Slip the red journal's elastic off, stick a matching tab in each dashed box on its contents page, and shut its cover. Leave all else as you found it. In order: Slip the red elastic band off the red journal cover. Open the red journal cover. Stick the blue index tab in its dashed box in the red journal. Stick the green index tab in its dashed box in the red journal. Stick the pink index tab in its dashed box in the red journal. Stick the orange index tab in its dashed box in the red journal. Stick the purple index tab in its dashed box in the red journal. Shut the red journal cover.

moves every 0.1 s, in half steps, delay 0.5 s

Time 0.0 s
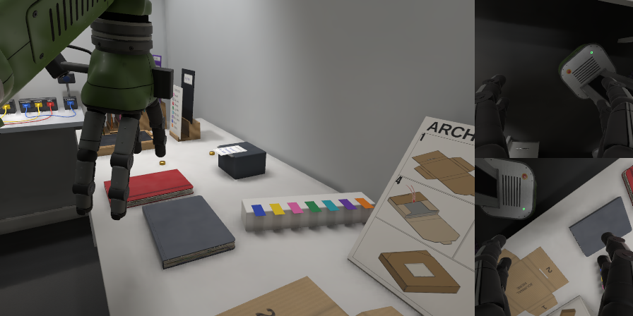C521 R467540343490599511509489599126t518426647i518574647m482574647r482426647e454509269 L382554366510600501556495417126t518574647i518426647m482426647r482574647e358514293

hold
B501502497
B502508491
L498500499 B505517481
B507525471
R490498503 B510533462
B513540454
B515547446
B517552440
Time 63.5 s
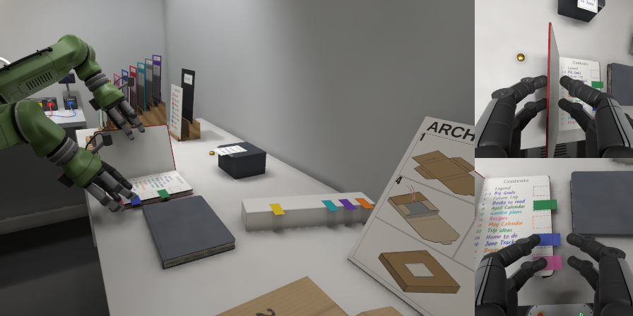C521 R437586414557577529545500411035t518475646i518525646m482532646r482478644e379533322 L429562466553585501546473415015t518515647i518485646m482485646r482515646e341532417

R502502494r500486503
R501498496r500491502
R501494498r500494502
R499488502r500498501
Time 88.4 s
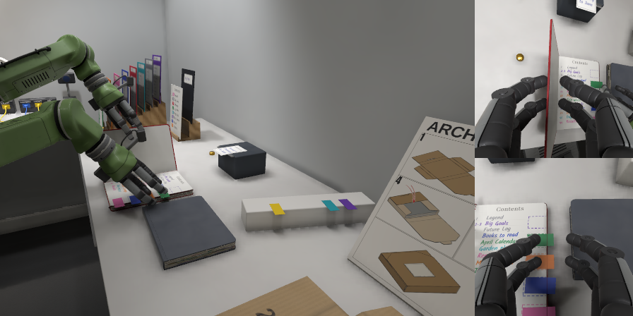C521 R453586421557576530546501411034t518475647i518525647m482523646r482472646e388537331 L429562466554584501546472415015t518515647i518485646m482485646r482515646e337530420

R493490514r500501500
R486494523m500501500r500511498
R488504517m500499500r500513498
R495510507r500512498
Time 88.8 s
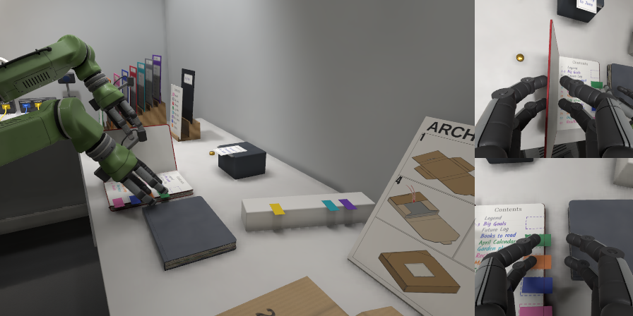C521 R454585420557577530546501411034t518475647i518525647m482524646r482462649e388537330 L429562467554584501546472415015t518515647i518485646m482485646r482515646e337530420

R497516501
R498518499r500503499
hold
Rr500501500
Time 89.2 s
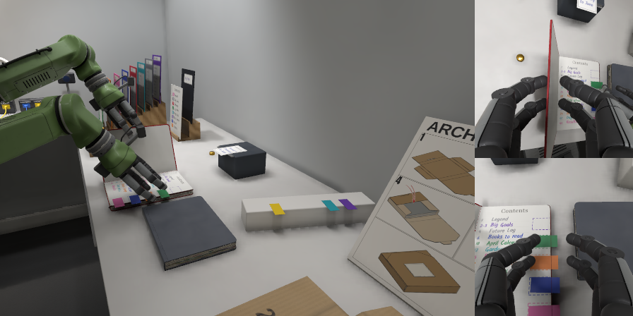C521 R452585424557577529546500411034t518475647i518525647m482526647r482468648e389537333 L429562467553584501546472415015t518515647i518485646m482485646r482515646e337530420

R498504493
R498490493t500503500i500497500m500496500r500502501
R500466494t500504500i500496500r500504501
R502442494t500502499i500497499m500497499r500502499
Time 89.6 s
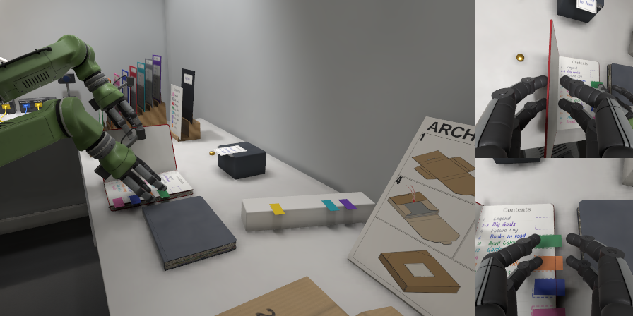C521 R452586425557576530546501411034t518475647i518525647m482525647r482475646e389537333 L429562467554584501546472415015t518515647i518485646m482485646r482515646e337530420

R501432490t500506499i500492498m500492498r500508498
R503434491t500501500i500499500m500499500r500502500
R502458494
R501484496
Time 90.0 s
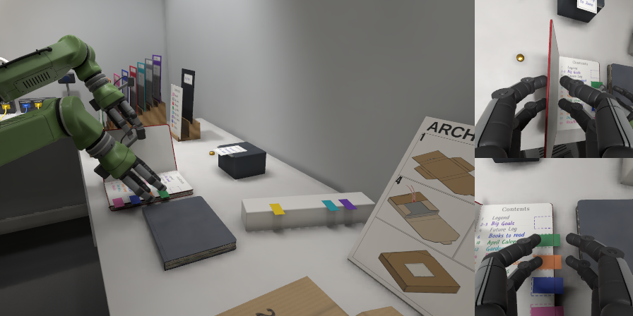C521 R452581424557577530546500411029t518478647i518522647m482522647r482477647e389537333 L429562467553585501546472415015t518515647i518485646m482485646r482515646e337530420

hold
hold
hold
hold
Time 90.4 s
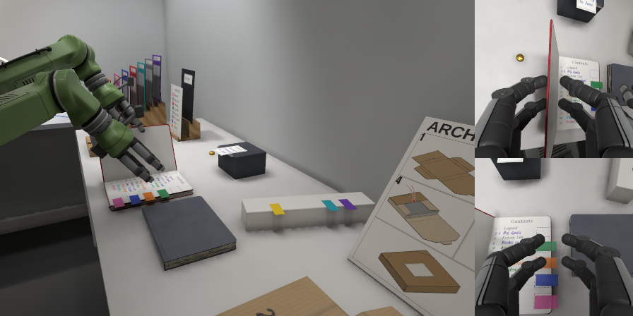C521 R452571422557577530546500411024t518480646i518520646m482520646r482480646e389533332 L429562467554584501546472415015t518515647i518485646m482485646r482515646e337530420

R511492498500502500500t500494500i500506500m500506500r500494500
R528484497500506500500t500489500i500511500m500511500r500489500
R551478494500508500500t500484500i500516500m500516500r500484500
R570478493500508500500t500483500i500518500m500518500r500482500
R588480490500508500500t500482500i500519500m500519500r500481500
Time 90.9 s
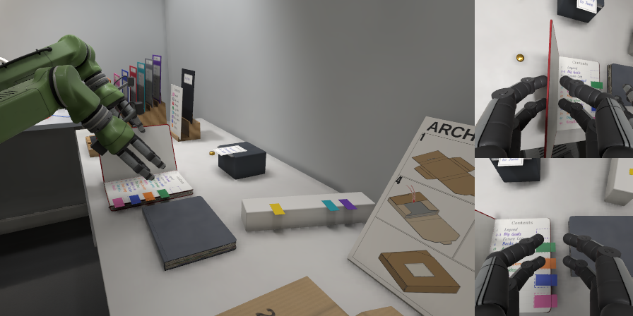C521 R453571422557577529546500411026t518479647i518521647m482521647r482479647e389533333 L429562467554584501546472415015t518515647i518485646m482485646r482515646e337530420

R599480488500508500500t500485500i500516500m500516500r500484500
R604482487500508500500
R606486488500508500500t500496500
R606490486501506498500
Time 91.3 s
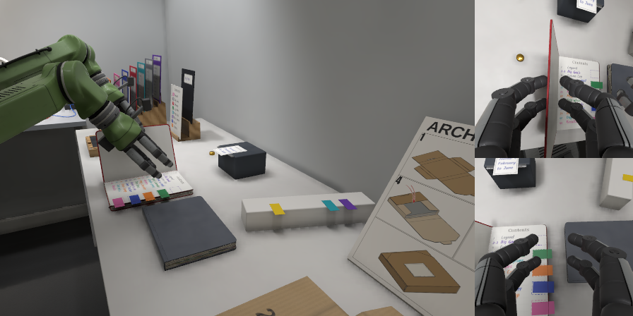C521 R461567421558577527542500409050t518466647i518532647m482532647r482468647e391533338 L429562467554584501546472415015t518515647i518485646m482485646r482515646e337530420

R608492487501506498500
R608494487501506498500
R608496487501506498500
R608498487500506500500
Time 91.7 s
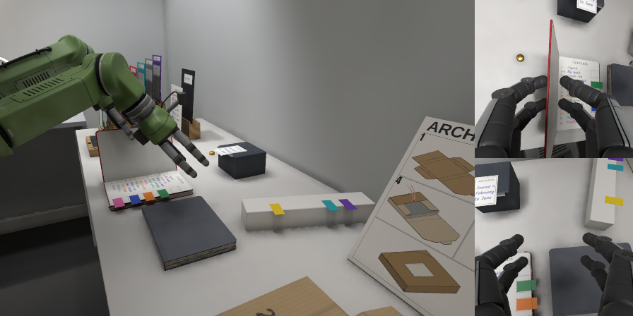C521 R482564419559577523537500407085t518449647i518550647m482550647r482450647e399532347 L429562467554584501546472415015t518515647i518485646m482485646r482515646e337530420

R608498489500508500500
R606502488501508498500
R606504486501506498500
R606506486501506498500
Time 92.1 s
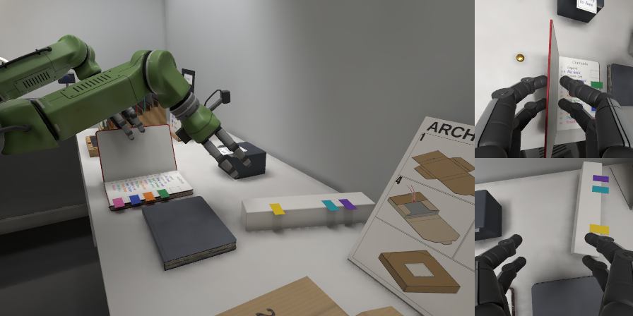C521 R506563416560577521533500405086t518449647i518551647m482551647r482449647e412530355 L429562467554584501546472415015t518515647i518485646m482485646r482515646e337530420

R606508486501508498500
R605514485501508498500
R600520486501508496500
R587526486499508496500
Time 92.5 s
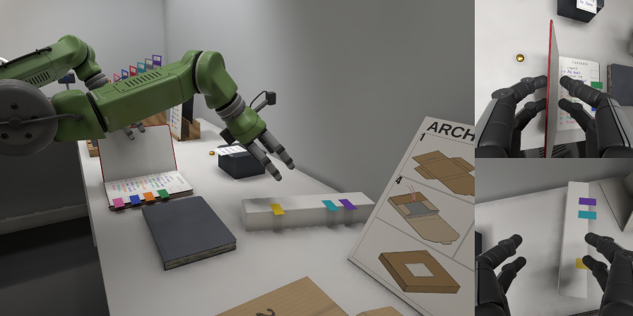C521 R529563413561578518528500404086t518449647i518551647m482551647r482449647e429524361 L429562467554584501546472415015t518515647i518485646m482485646r482515646e337530420

R570530486499510497500
R546528489501508498500
R522526493501506498500
R503516497501504498500
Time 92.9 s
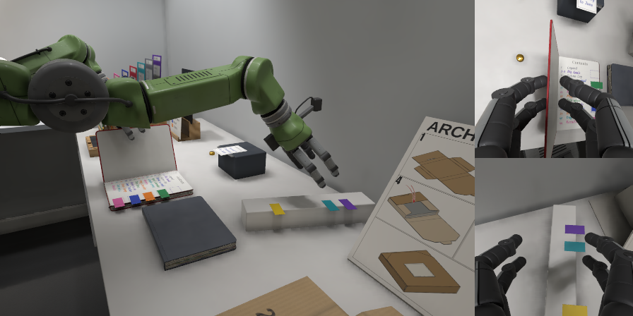C521 R553566410562578514522500402086t518449647i518551647m482551647r482449647e447516366 L429562467554584501546472415015t518515647i518485646m482485646r482515646e337530420

R496504501
hold
R496498501
R496502501
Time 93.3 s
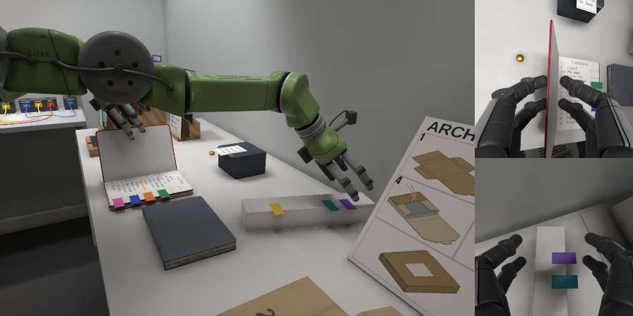C521 R567572407563577510516500401086t518449647i518551647m482551647r482449647e459508369 L430562467553584501546472415015t518515647i518485646m482485646r482515646e337530420

R495524502
R494546504
R494538504e508512507 Le501498503
R494516506e502508505 Le502496501
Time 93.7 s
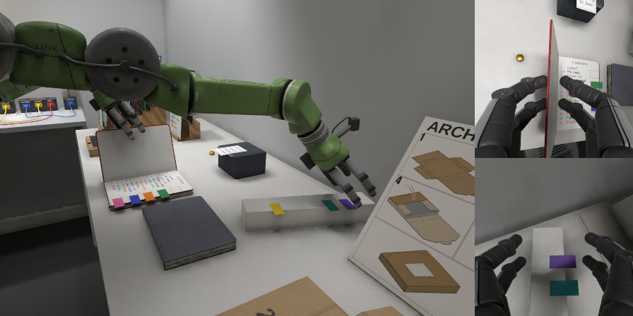C521 R567574407564577510515500401086t518449647i518551647m482551647r482449647e459509369 L429562466554584501546472415015t518515647i518485646m482485646r482515646e337530420

R493504508
R495492509
R495484507
R494478504
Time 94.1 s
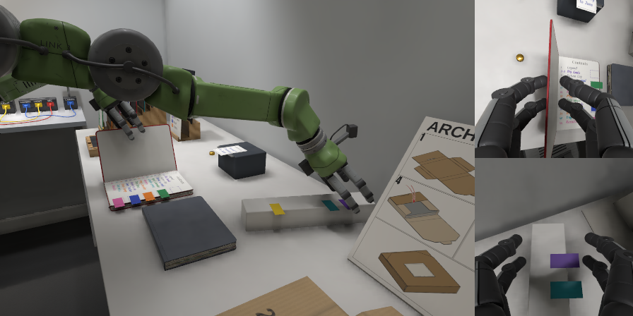C521 R567581407563577509515500401086t518449647i518551647m482551647r482449647e460509370 L429562466553584501546472415015t518515647i518485646m482485646r482515646e337530420

R495470502508500501500
R494470498516500501500
R496478494514500503500
R498490493t500505500i500498500m500498500r500502500
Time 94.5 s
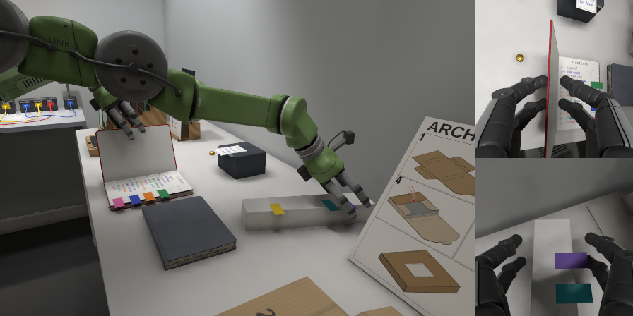C521 R567581409564577510515500401086t518449647i518551647m482551647r482449647e461509371 L429562466553585501546472415015t518515647i518485646m482485646r482515646e337529420

R498496493t500507500i500496500m500496500r500504500
R498498493501500498500m500494500r500507500
R498496493503500499500t500502500i500495500m500496500r500504500
R498496493t500503500i500495500m500494500r500504500
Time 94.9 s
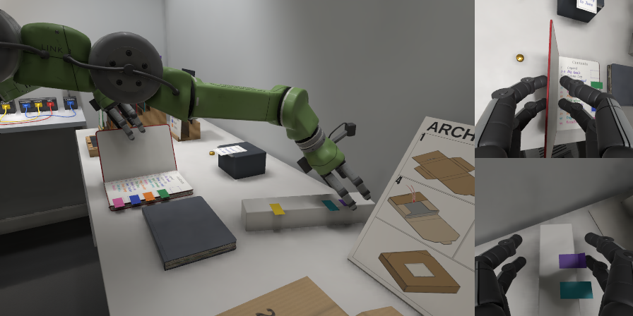C521 R567576410563576515515508401086t518449647i518551647m482551647r482449647e458510369 L429562466553584501546472415015t518515647i518485646m482485646r482515646e337529420

R497498490502500501500t500506500i500495500r500504500
R497498490t500508500i500495500m500493500r500504500
R498496493502500501500t500504500i500495500m500496500r500504500
R498496493t500505500i500495500m500494500r500505500
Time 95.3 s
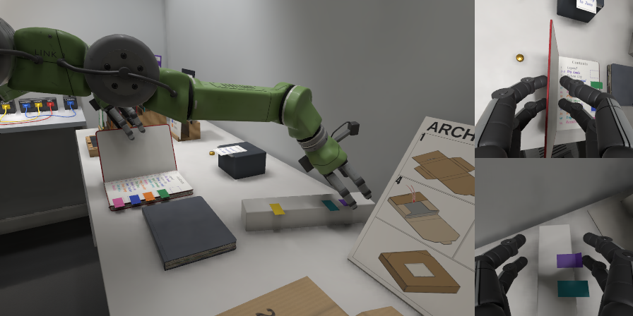C521 R567576409563576516515509402076t518455647i518547647m482547647r482454647e458511367 L429562467553585501546472415015t518515647i518485646m482485646r482515646e337529420

R496498492503500499500t500505500i500495500m500495500r500505500
R496498492i500495500m500493500r500507500
R496498492502500501500t500505500i500495500
R499496491504500501500t500505500i500495500m500495500r500505500
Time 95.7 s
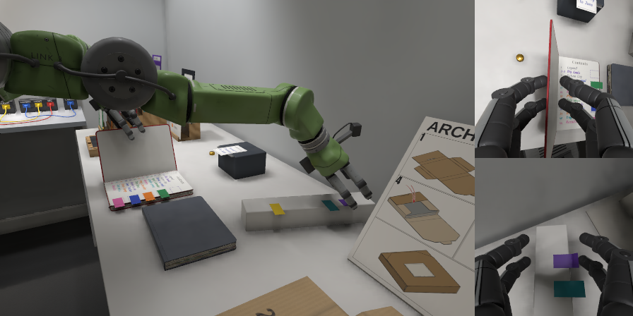C521 R567576407562576518515511402063t518462647i518541647m482541647r482458647e458511366 L429562466553584501546472415015t518515647i518485646m482485646r482515646e337529420

R499498491502500501500t500505500i500495500m500494500r500505500
R498498493t500505500i500495500m500494500r500506500
R498498495498500499500t500505500i500495500m500494500r500506500
R496500494t500506500i500495500m500494500r500506500
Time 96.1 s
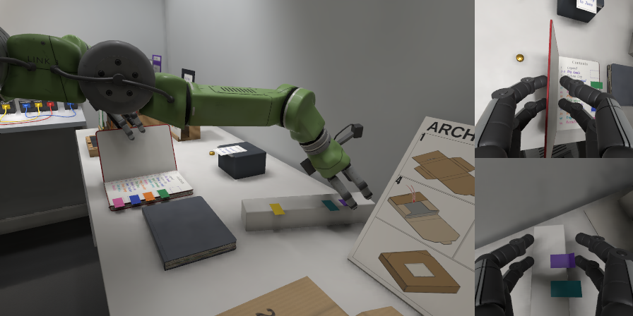C521 R567576406563576519515512402053t518467647i518536647m482535647r482465647e458512365 L429562466553584501546472415015t518515647i518485646m482485646r482515646e337529420

R496498494498500499500i500494500m500494500r500506500
R498498493498500499500t500506500i500494500m500494500r500506500
R500496494496500499500t500504500i500494500m500493500r500506500
R498498493496500499500t500505500i500494500m500493500r500506500
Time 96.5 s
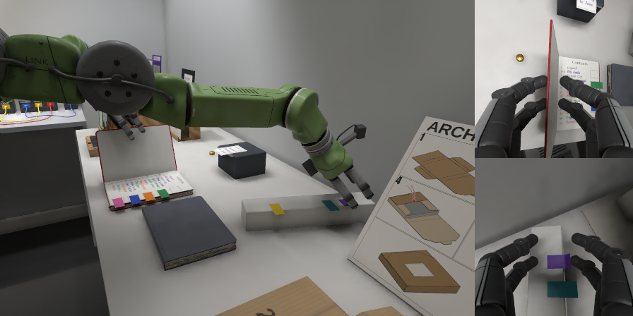C521 R568576404562576519515513402043t518473647i518531647m482530647r482470647e458513364 L429562466553585501546472415015t518515647i518485646m482485646r482515646e337529420

R496500494496500499500i500494500m500493500r500506500
R496500494494500498500t500504500i500494500m500494500r500506500
R498498495494500500500t500501500i500497500m500497499r500502500
R498498495492500499500t500505498i500494498m500493497r500507497
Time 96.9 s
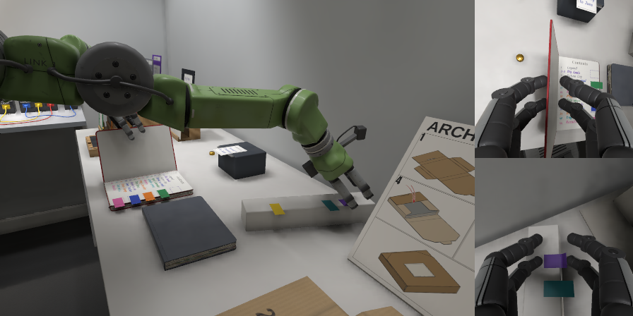C521 R568576403562576518515511402030t518479647i518525647m482524647r482476647e458513364 L429562466553584501546472415015t518515647i518485646m482485646r482515646e337529420

R497498497490500499500t500501500i500498500m500498500r500502500
R496500499490500499500m500499500r500501500
R498498499492500497500m500501501
hold
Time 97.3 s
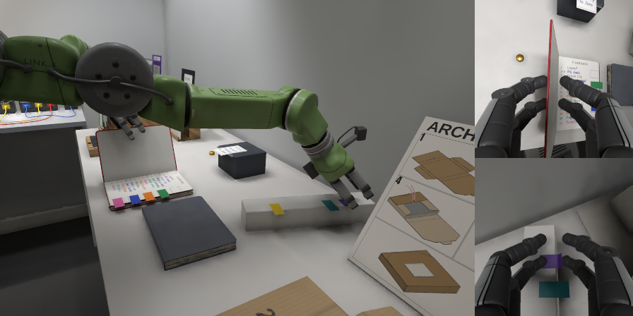C521 R568577402563576515515507401018t518484647i518518647m482517647r482483647e458513364 L429562466553585501546472415015t518515647i518485646m482485646r482515646e337529420

hold
Rt500503500i500497500m500497500r500502500
Rt500505500i500494500m500494500r500505500
Rt500505500
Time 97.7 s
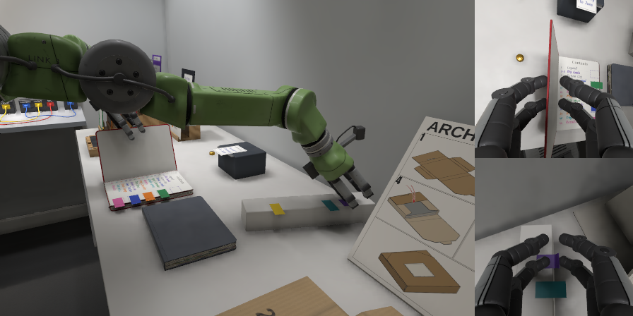C521 R568577401563577510515501401014t518485647i518515647m482515647r482486647e458512366 L429562466553585501546472415015t518515647i518485646m482485646r482515646e337529420

Rt500505500i500494500m500494500r500505500
Rt500505500i500494500m500494500r500505500
Rt500505500i500494500m500494500r500505500
R496496501t500502500i500498500m500498500r500503500
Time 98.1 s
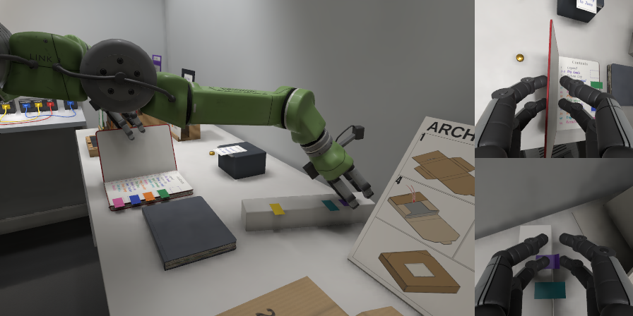C521 R568577401564576510515500401012t518487647i518514647m482514647r482486647e458512366 L429562466553584501546472415015t518515647i518485646m482485646r482515646e337529420

R494484504t500503498i500494497m500494497r500505497
R495470509i500495497m500495497
R495460509502498501500m500495497
R491456507
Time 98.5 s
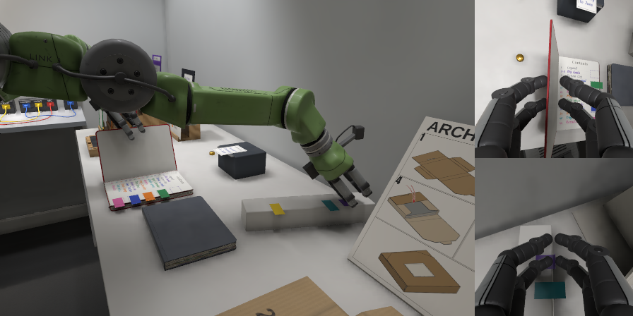C521 R568577401564576510515500401000t518493647i518508647m482507647r482492647e458512366 L429562466553584501546472415015t518515647i518485646m482485646r482515646e337529420

R477454505504494501500r500504499e482516492 Le501498503
R461454508506492502500e469528487
R436462514507492505500e453534488 Le503506503
R414468523507492505500
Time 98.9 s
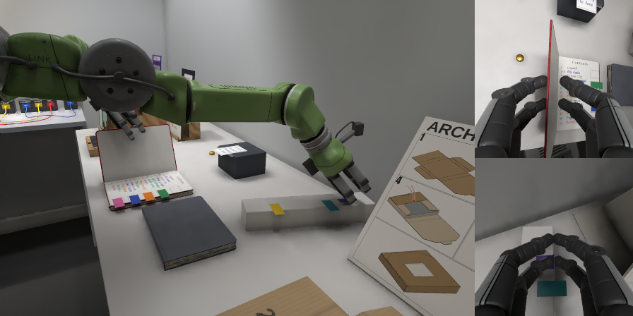C521 R568573402564576510515500401000t518493646i518506647m482506647r482493646e457511366 L430562467553585501546472415015t518515647i518485646m482485646r482515646e337529420

R399484528507490505500
R393492533508490503500
R391500532505492504500
R393502533505494504500
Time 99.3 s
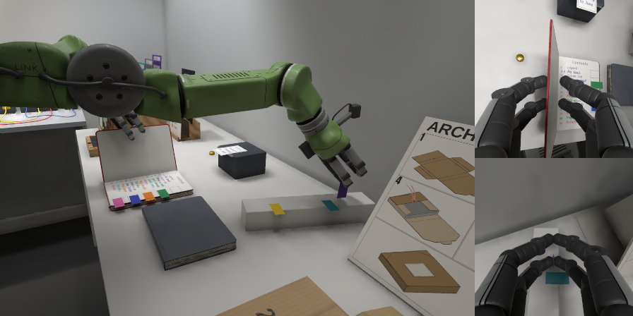C521 R562564404562577515519503402000t518493646i518506646m482506646r482493646e450516364 L429562466553585501546472415015t518515647i518485646m482485646r482515646e337529420

R395506534506494502500
R393510533506494502500
R393510535505494504500
R393510535505492504500
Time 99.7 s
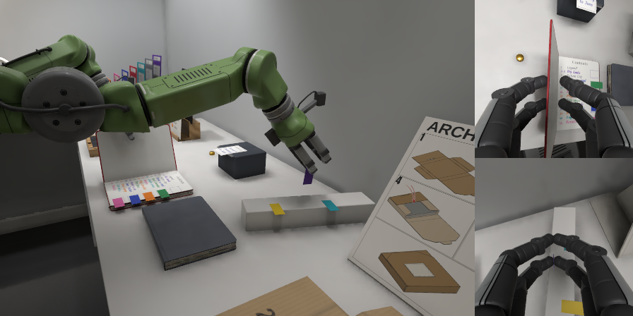C521 R541561411559577523526509404000t518493646i518506646m482506646r482493646e434525361 L429562467553584501546472415015t518515647i518485646m482485646r482515646e337530420

R393512533506492502500t500502499
R393516533508494503500
R395518534508494503500
R395518534506492502500i500497498
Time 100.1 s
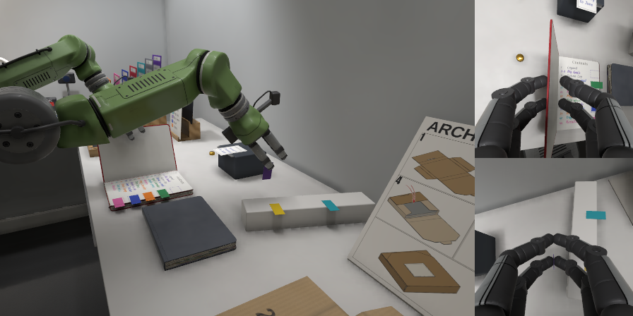C521 R519562418557577529530513405000t518493646i518506646m482506646r482493646e419531357 L429562467553585501546472415015t518515647i518485646m482485646r482515646e337530420

R395522534506492502500
R400526533508492503500
R412530529509490503500
R427530521508490503500
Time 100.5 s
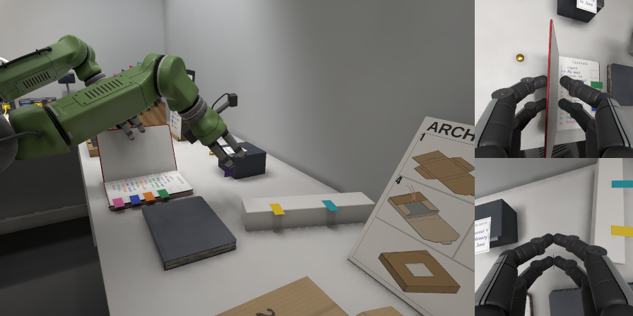C521 R496565426555576535534518408000t518493646i518506646m482506646r482493646e406534352 L429562467553584501546472415015t518515647i518485646m482485646r482515646e337530420

R451530513508492503500
R470528508508492503500
R486516504
hold
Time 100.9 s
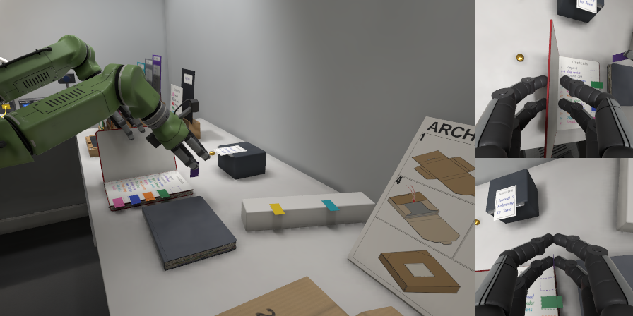C521 R473571434551575542540523411000t518493646i518506646m482506646r482493646e397537346 L429562467554584501546472415015t518515647i518485646m482485646r482515646e337530420

hold
hold
hold
hold
